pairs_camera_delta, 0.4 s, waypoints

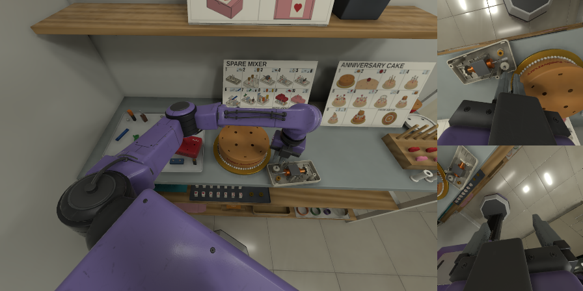R 424 132 212, 0 57 82, 86 42 -29, 94. L 223 48 590, 0 57 82, -92 -31 22, 12. Base. Head 31 55. Camera 624, 0 -57 -82

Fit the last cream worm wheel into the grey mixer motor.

R: position x=-1 y=-1 z=+0 rotation rx=+0.0 ry=+0.1 rz=+0.0 | L: position x=-153 y=-29 z=+2 rotation rx=-0.1 ry=-4.1 rz=-5.6 grip=+20 | base forward=+0 left=+0 turn_left=+0.0 | head pan=-0.1 tilt=+0.0
